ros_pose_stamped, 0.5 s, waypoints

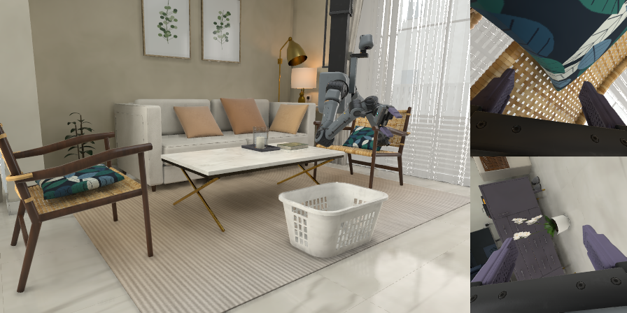R 397 -699 684, 55 -70 -46, -28 36 -89, 94. L 311 879 445, 8 100 4, -58 1 82, 94. Base. Camera 428 -2434 815, -44 88 -18, 89 45 1
right_pose: {position: {x: 0.3969, y: -0.6993, z: 0.6841}, orientation: {x: -0.279, y: 0.807, z: -0.492, w: 0.169}}
right_gripper: {position: 0.0940}
left_pose: {position: {x: 0.3111, y: 0.8793, z: 0.4450}, orientation: {x: -0.184, y: 0.668, z: 0.678, w: 0.246}}
left_gripper: {position: 0.0940}
base: {forward: 0.0000, left: 0.0000, turn_left: 0.000}

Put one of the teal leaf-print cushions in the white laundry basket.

right_pose: {position: {x: 0.3964, y: -0.6989, z: 0.6836}, orientation: {x: -0.279, y: 0.807, z: -0.492, w: 0.169}}
left_pose: {position: {x: 0.2706, y: 0.9232, z: 0.4419}, orientation: {x: -0.246, y: 0.626, z: 0.720, w: 0.170}}
base: {forward: -0.0001, left: 0.0000, turn_left: 0.000}
